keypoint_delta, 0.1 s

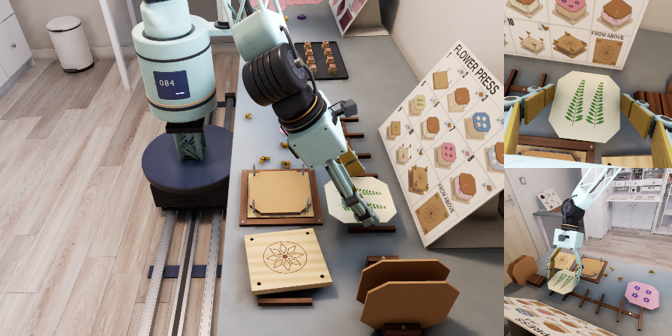R 212 604 603, 55 83 -2, -3 -1 -100, 139. Base. Camera 674, -3 65 76, 100 4 0

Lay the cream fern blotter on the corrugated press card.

R460472514497499495500503510 B500500500
